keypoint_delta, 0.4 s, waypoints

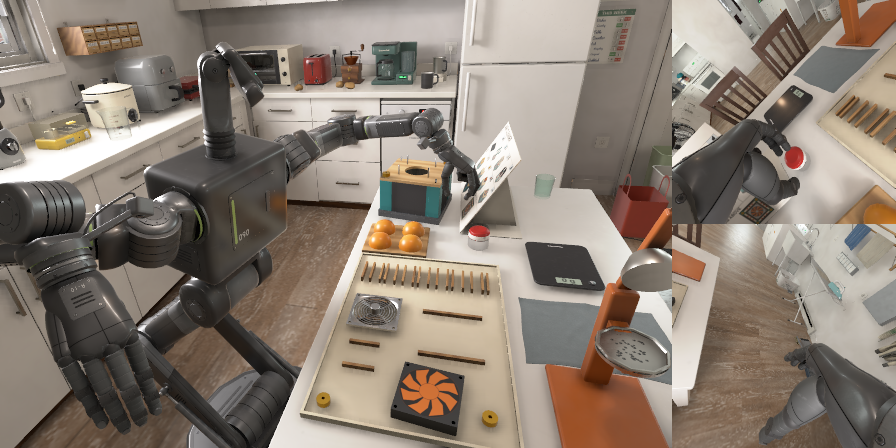R -267 384 350, 0 100 0, 66 0 -75, 96, tips 15 -12 123, 21 106 124, 4 106 125, -13 107 122, -28 104 102. L 328 516 1110, 0 100 1, -89 -1 46, 40, tips 16 -19 124, 24 -74 125, 6 -74 125, -10 -41 65, -21 -39 59. Base. Camera 1452, -3 47 88, 100 6 0

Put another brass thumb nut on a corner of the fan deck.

R500500500 L477520350509501502495500496t500500500i500500500m500500500r500500500l500500499 B500500500
